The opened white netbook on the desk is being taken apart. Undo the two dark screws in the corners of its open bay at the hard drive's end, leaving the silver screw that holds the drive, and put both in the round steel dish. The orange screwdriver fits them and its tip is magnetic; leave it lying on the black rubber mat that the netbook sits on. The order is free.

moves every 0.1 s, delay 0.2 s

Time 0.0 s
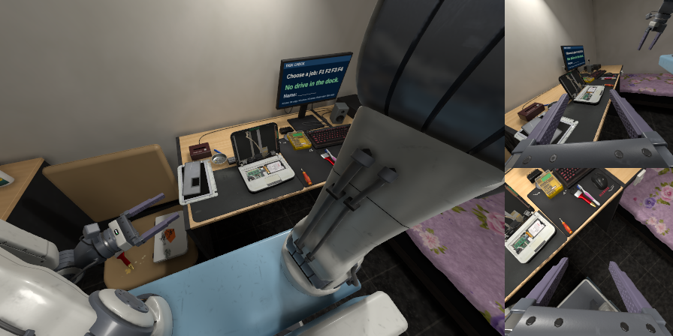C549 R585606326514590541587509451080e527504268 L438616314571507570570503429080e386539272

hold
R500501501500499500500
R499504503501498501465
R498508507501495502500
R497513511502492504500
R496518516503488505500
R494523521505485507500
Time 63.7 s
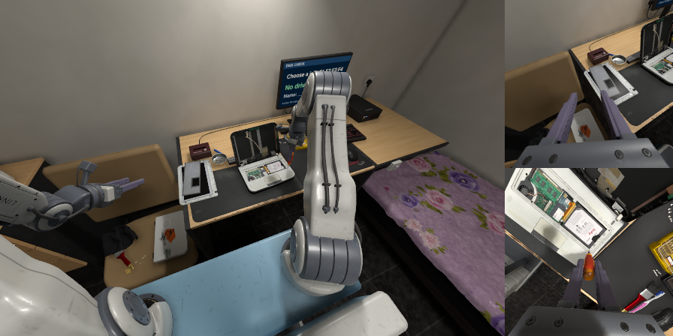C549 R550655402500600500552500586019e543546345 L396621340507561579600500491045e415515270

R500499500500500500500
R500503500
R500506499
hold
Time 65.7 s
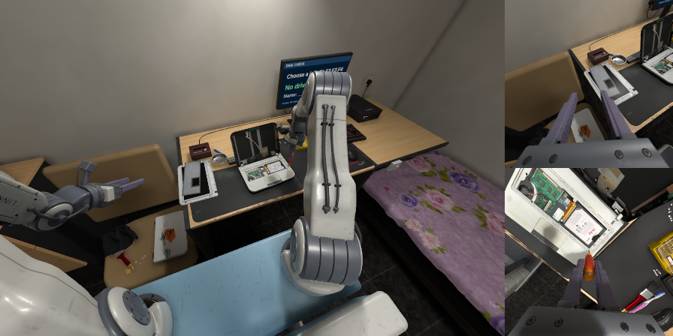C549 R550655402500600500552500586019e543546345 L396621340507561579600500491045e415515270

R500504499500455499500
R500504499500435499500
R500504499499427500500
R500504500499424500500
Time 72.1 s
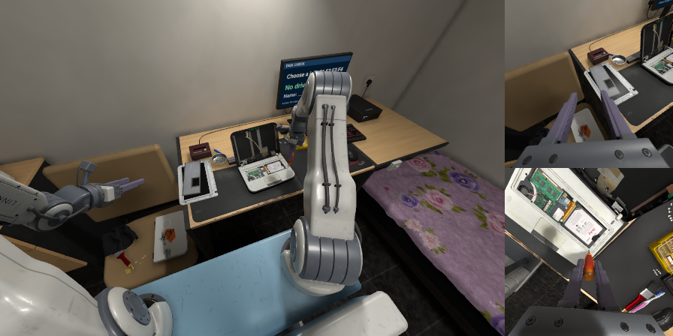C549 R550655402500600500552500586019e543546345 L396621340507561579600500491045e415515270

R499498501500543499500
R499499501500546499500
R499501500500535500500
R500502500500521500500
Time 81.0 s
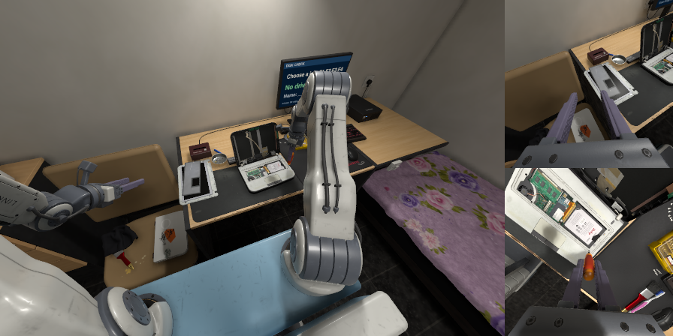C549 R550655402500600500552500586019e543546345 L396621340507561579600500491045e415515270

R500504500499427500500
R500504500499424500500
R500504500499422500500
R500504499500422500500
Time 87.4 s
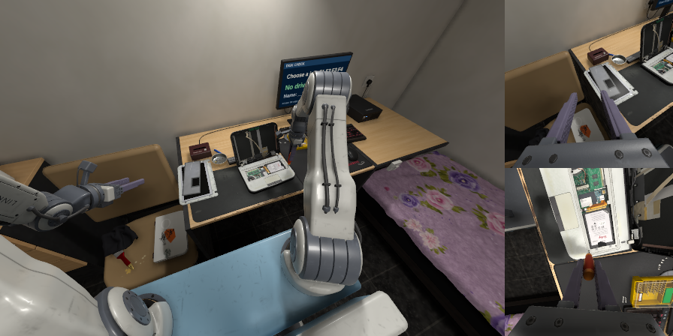C549 R550655402500600501481499598019e543546345 L396621340507561579600500491045e415515270

R499504499499422499500
R499504499500422500500
R499504499500422500500
R500504499499422500500
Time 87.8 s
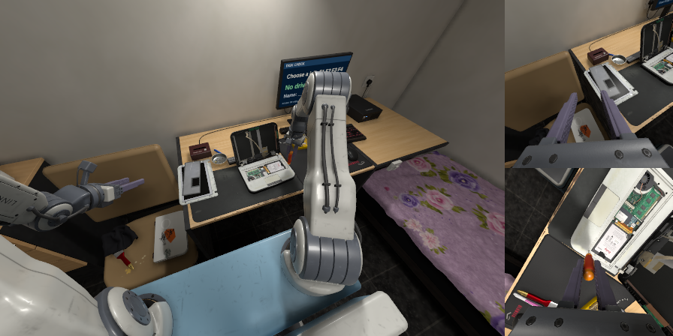C549 R550655402500600501410500545019e543546345 L396621340507561579600500491045e415515270

R499504499499422500500
R499504499499422500500
R499504498500423500500
R500504498500423500500
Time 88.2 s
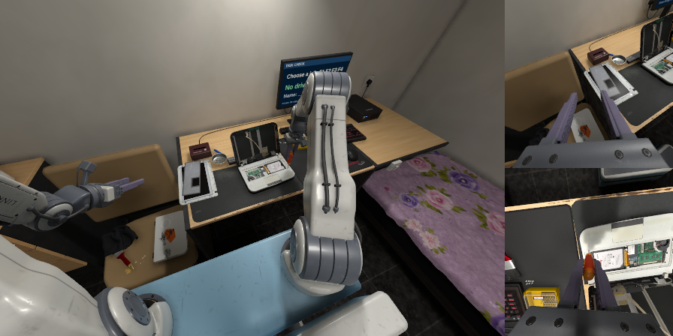C549 R550655402500600500403500475019e543546345 L396621340507561579600500491045e415515270

R500504498500423500500
R500504498499422500500
R500504498499422500500
R500504498500422500500
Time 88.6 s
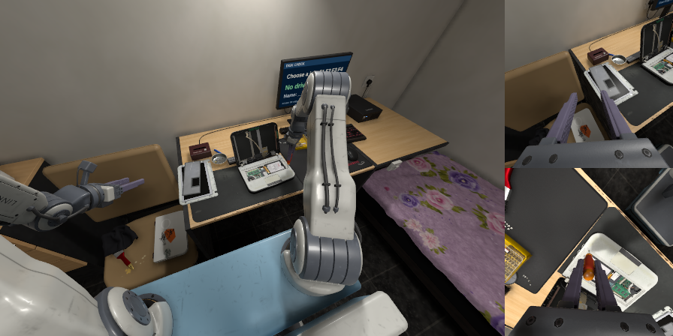C549 R549655402500600501460500408019e543546345 L396621340507561579600500491045e415515270

R500504498500422500500
R500504498500422500500
R500504498500422500500
R501503499500426500500
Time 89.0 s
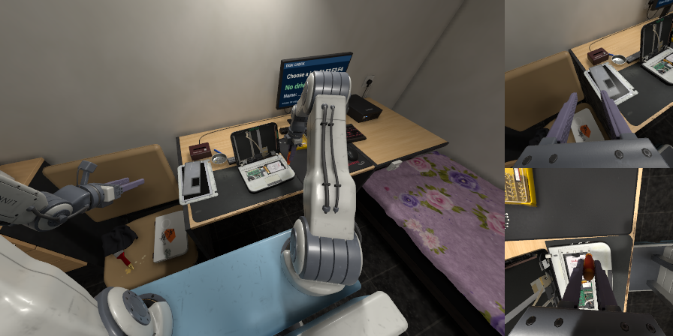C549 R549655402500600500530500405019e543546345 L396621340507561579600500491045e415515270

R501499499500445500500
R501495500500471500500
R500494501500508500500
R500494501500539500500
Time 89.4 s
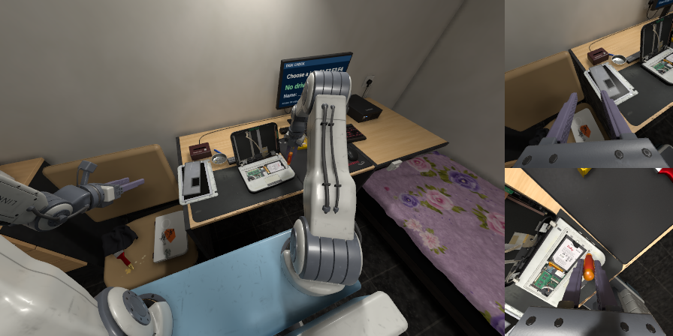C549 R549655402500600500588500452019e543546345 L396621340507561579600500491045e415515270

R500497501500560500500
R500499501500570500500
R500500501500574499500
R500501501500576499500
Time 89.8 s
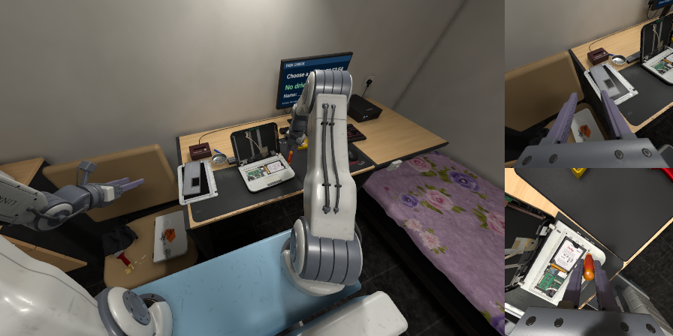C549 R549654402500600500575500434019e543545344 L396621340507561579600500491045e415515270

R500501501500576500500
R500501501500576500500
R500501500500576500500
R500501500500576500500
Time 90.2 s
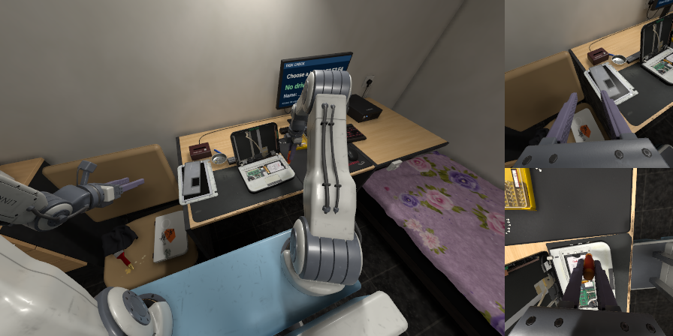C549 R549654402500600500505500400019e542545344 L396621340507561579600500491045e415515270

R500500500500576500500
R500500500500577500500
R501500500500577500500
R501500500500577500500
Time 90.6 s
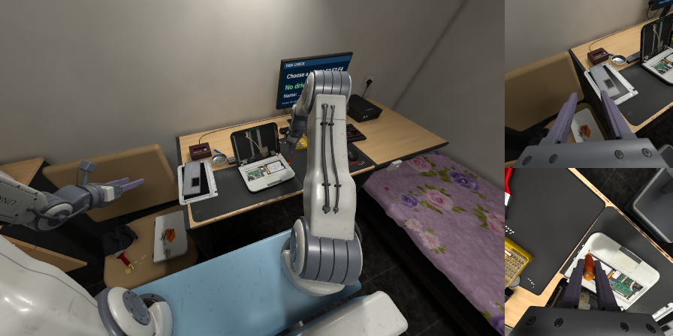C549 R549654402500600500431500428019e542545344 L396621340507561579600500491045e415515270

R501500500500576500500
R501500500500576500500
R501500500500576500500
R500500499500576500500
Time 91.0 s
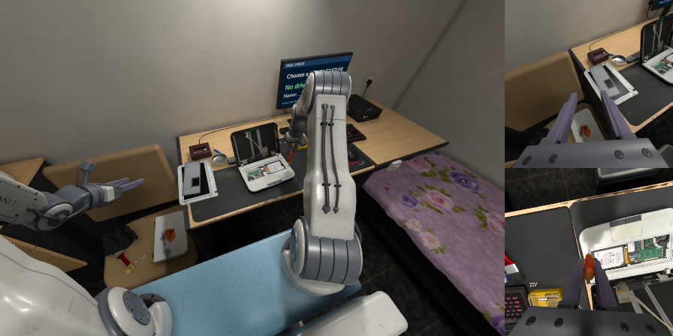C549 R550654402500600500400500501019e542545345 L396621340507561579600500491045e415515270

R500500499500576500500
R500500499500576500500
R500500500500576500500
R500500500500576500500
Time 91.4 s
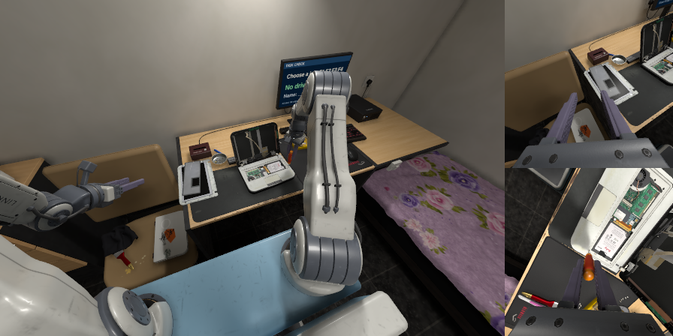C549 R550654402500600500432500573019e543545345 L396621340507561579600500491045e415515270

R500501499500577500500
R500501499500573500500
R500504498500554500500
R500506498
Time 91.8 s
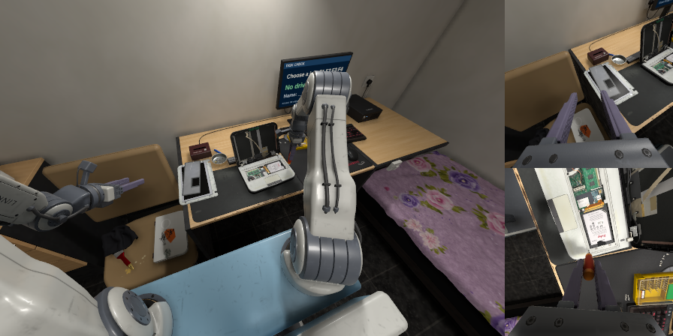C549 R550654402500600500506500600019e543546345 L396621340507561579600500491045e415515270

R500506498
R500505499500505500500
hold
hold
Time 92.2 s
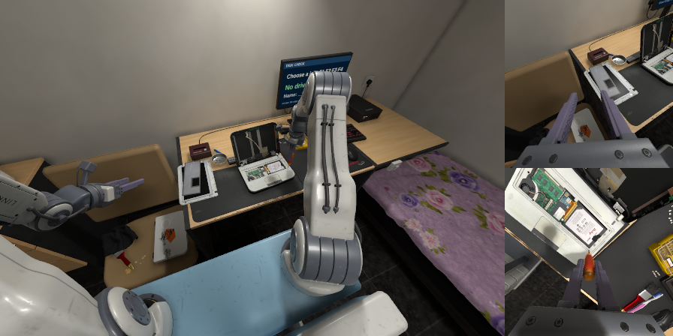C549 R550655402500600500551500586019e543546345 L396621340507561579600500491045e415515270

hold
hold
hold
hold
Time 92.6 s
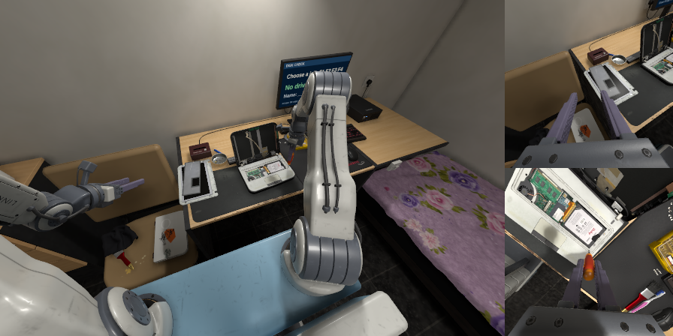C549 R550655402500600500552500585019e543546345 L396621340507561579600500491045e415515270

R499504499500476500500
R500504499500454500500
R500504499500434500500
R500504499500427500500
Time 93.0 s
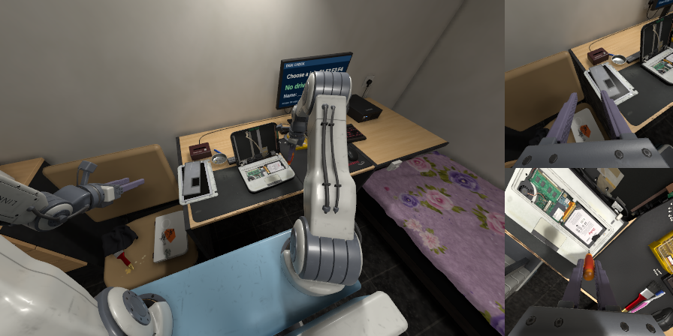C549 R550655402500600500549500587019e543546345 L396621340507561579600500491045e415515270

R500504500500424500500
R499504500500423500500
R499504500499422500500
R499504499499422500500
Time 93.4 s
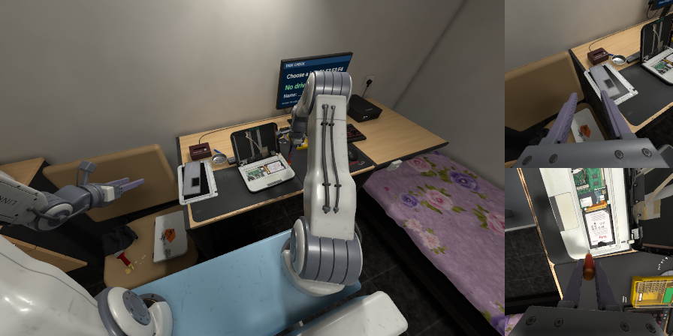C549 R550655402500600501481499598019e543546345 L396621340507561579600500491045e415515270

R499504499500422500500
R499504499500422500500
R499504499500422500500
R499504499499422500500
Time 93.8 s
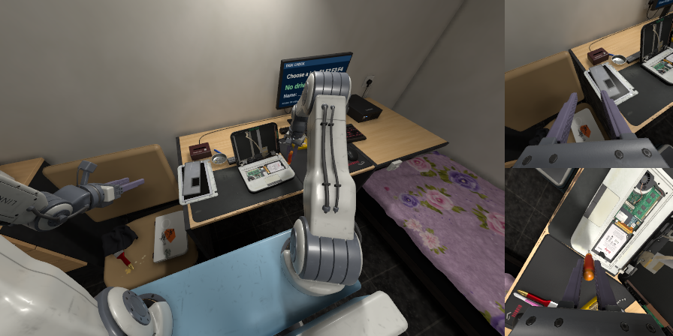C549 R550655402500600500415500553019e543546345 L396621340507561579600500491045e415515270

R499504498499422500500
R499504498499422500500
R499504498500423500500
R499504498500423500500
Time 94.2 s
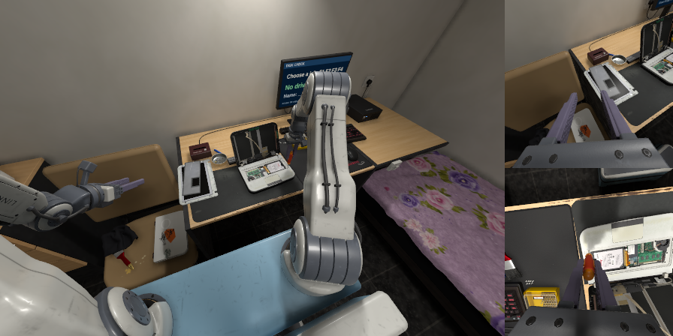C549 R550655402500600500406500465019e543546345 L396621340507561579600500491045e415515270

R500504498500423500500
R500504498499422499500
R500504498499422499500
R500504498499422499500
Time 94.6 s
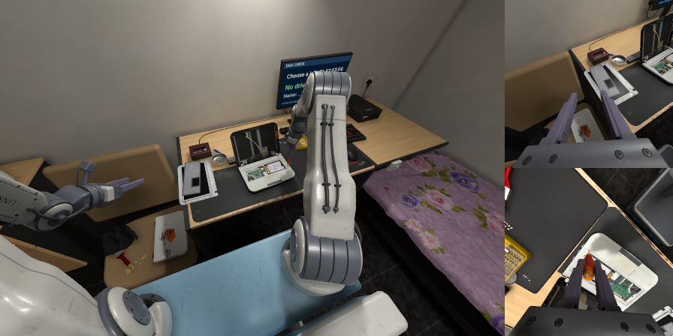C549 R549655402500600501451500413019e543546345 L396621340507561579600500491045e415515270

R500504498500422500500
R501504498500422500500
R501504498500422500500
R501503498500426500500
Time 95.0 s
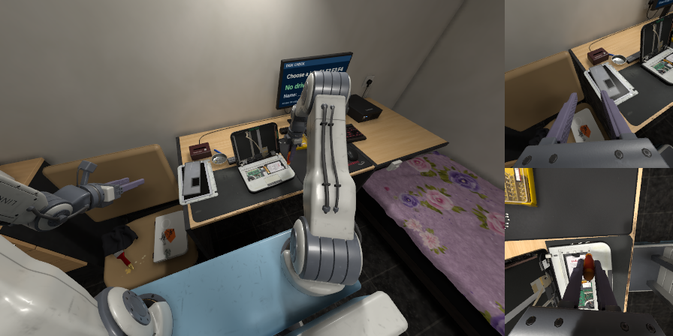C549 R549655402500600500530500405019e542546345 L396621340507561579600500491045e415515270

R501499499500445500500
R501494500500471500500
R500494501499508500500
R500494502500539500500
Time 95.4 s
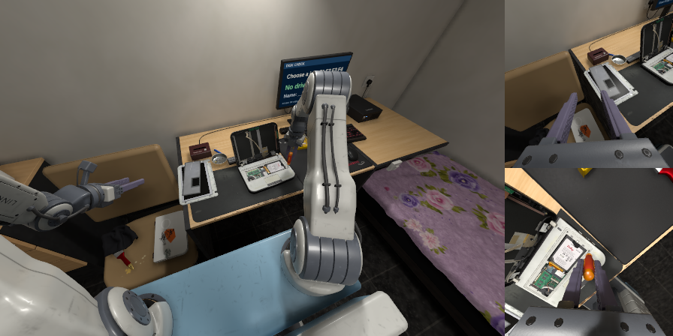C549 R549655402500600500588501453019e543545345 L396621340507561579600500491045e415515270

R499497501500561499500
R500499501500571499500
R500500501500574500500
R500501501500575500500
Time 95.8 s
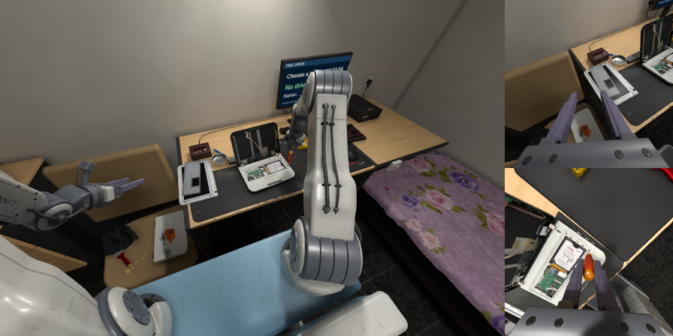C549 R549653402500600500575500434019e543545344 L396621340507561579600500491045e415515270

R500501501500576500500
R500501500500576500500
R500501500500576500500
R500501500500576500500
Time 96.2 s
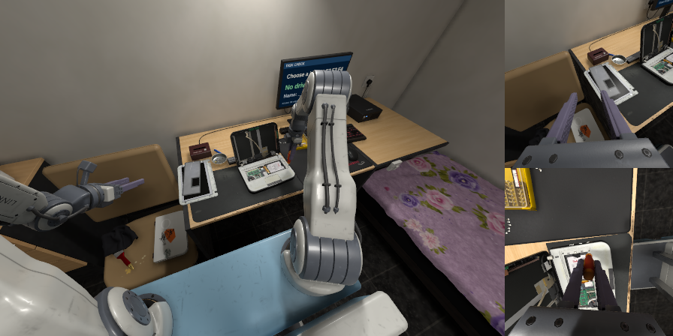C549 R549654402500600500505500400019e542545344 L396621340507561579600500491045e415515270

R501500500500577500500
R501500500500577500500
R501500500500576500500
R501500500500576500500
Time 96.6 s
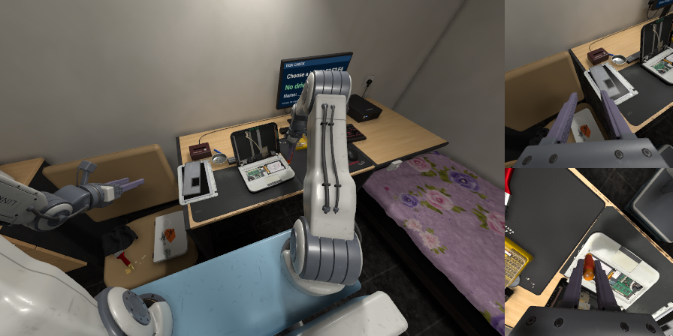C549 R549654402500600500424500435019e542545344 L396621340507561579600500491045e415515270

R500500500500576500500
R500500500500576500500
R500500500500576500500
R500500500500576500500
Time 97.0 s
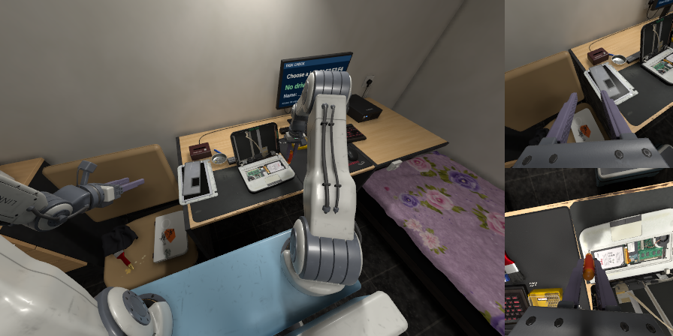C549 R550654402500600500401500511019e543545344 L396621340507561579600500491045e415515270

R501500499500577500500
R501500499500577500500
R500500499500577500500
R500500499500576500500
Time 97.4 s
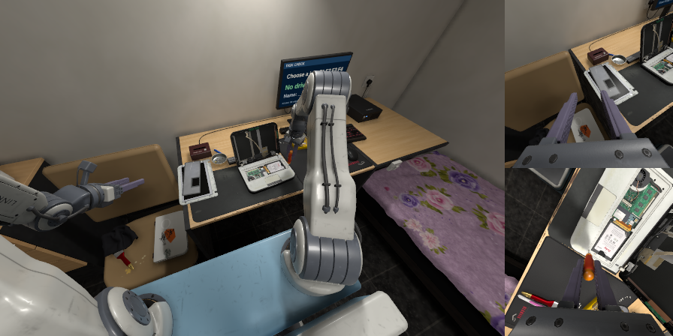C549 R550654402500600500432500573019e543545345 L396621340507561579600500491045e415515270

R500501499500576500500
R500501499500572500500
R500504499500554500500
R499506498
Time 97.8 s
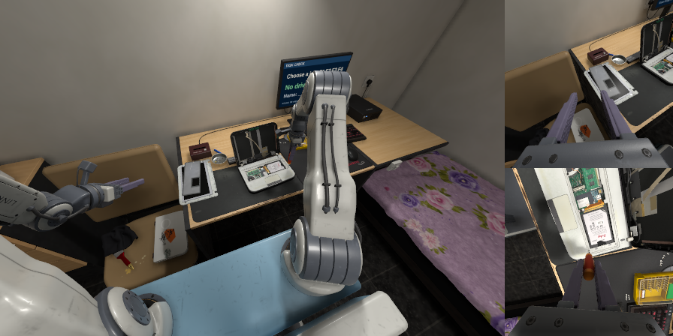C549 R550654402500600500507500600019e543545344 L396621340507561579600500491045e415515270

R499506498
hold
hold
hold
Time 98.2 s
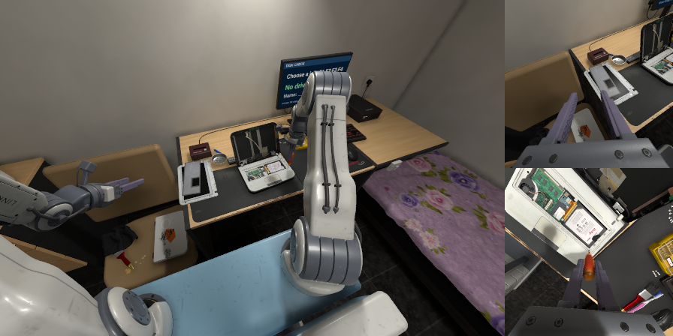C549 R550655402500600500551500586019e543546345 L396621340507561579600500491045e415515270

hold
hold
R500500500
R500497501
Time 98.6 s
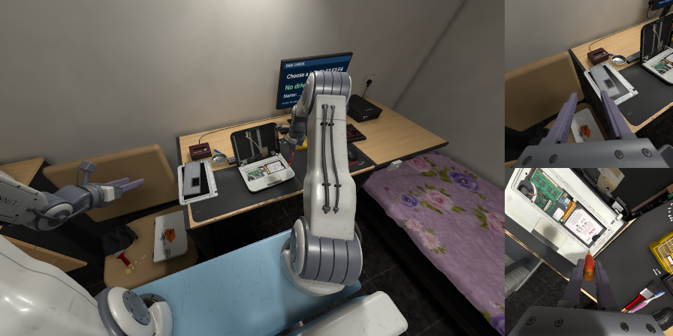C549 R550655402500600500552500586019e543546345 L396621340507561579600500491045e415515270

hold
R500499501
R500502500
R500506499
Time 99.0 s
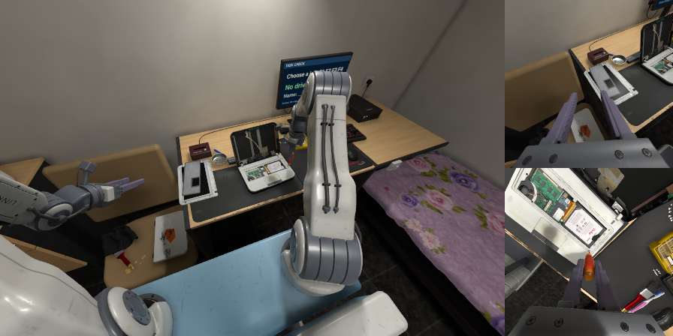C549 R550654402500600500552500586019e543546345 L396621340507561579600500491045e415515270

hold
hold
hold
hold
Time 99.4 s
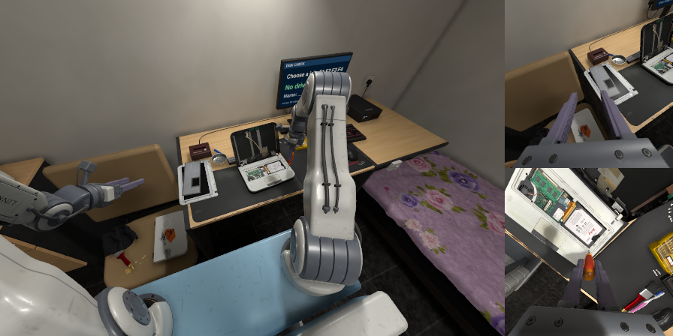C549 R550655402500600500551500586019e543546345 L396621340507561579600500491045e415515270

hold
hold
R500500499
R500497500500504500500
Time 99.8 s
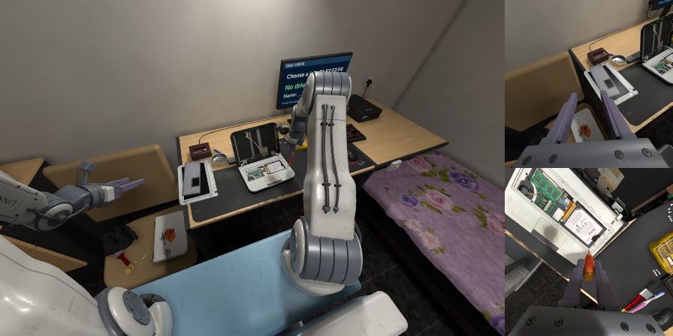C549 R550655402500600500551500586019e543546345 L396621340507561579600500491045e415515270

R500496500500520500500
R500497500500540500500
R499498500500556500500
R499500500500561500500
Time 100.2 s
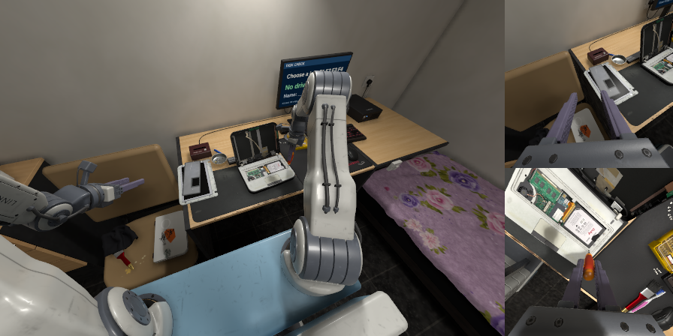C549 R550654402500600500560500580019e543545344 L396621340507561579600500491045e415515270

R499501500500547500500
R500502500
R500504499500512500500
R500506498
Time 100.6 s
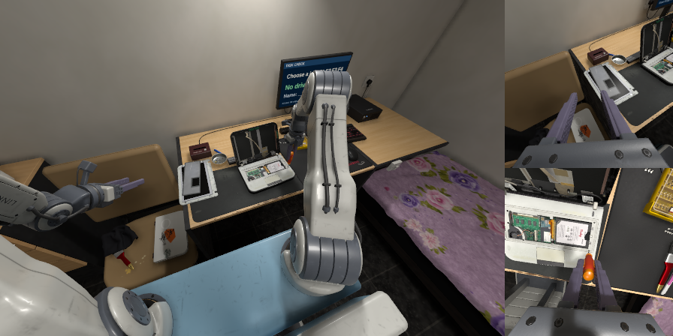C549 R550654402500600500592500539019e543545344 L396621340507561579600500491045e415515270

hold
R500505498
hold
hold
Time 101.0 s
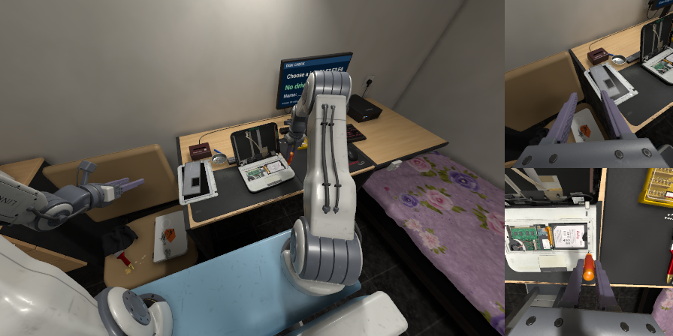C549 R550655402500600501596500529019e543545345 L396621340507561579600500491045e415515270

R500500499
R500497500
hold
R500499500
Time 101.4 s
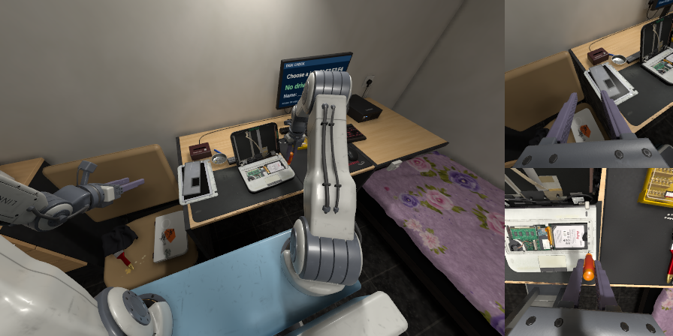C549 R550655402500600501596500529019e543545345 L396621340507561579600500491045e415515270

R500503500
R500506499
hold
R500505498
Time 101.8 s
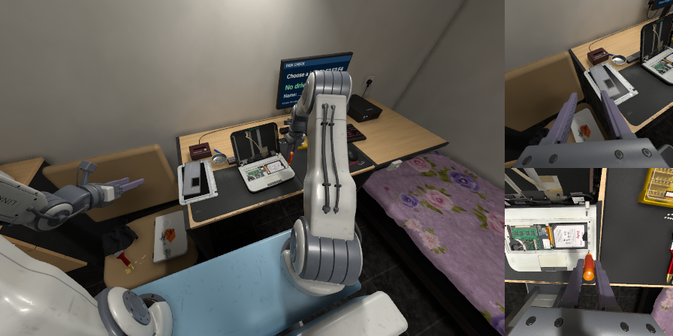C549 R550655402500600500596500529019e543545344 L396621340507561579600500491045e415515270

hold
hold
hold
hold
